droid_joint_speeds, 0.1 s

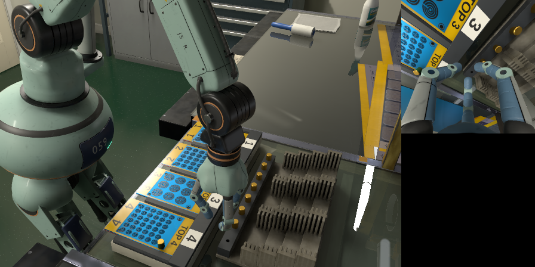R joints 18 36 103 3 33 -25, 458 -157 856, 0 -1 -100, 100 7 0, 28, tips 0 -22 146, 19 11 147, -19 11 147. Torso joints 284. Base. Camera 613 -677 1428, -29 77 -57, 93 36 1

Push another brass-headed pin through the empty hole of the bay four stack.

[-0.13, 0.12, -0.23, 0.01, 0.13, 0.52, 0.80, 0.000, 0.000, 0.000, 0.000, 0.000, 0.000, 0.000, 0.000, 0.000, 0.000, 0.000, 0.000, 0.00]
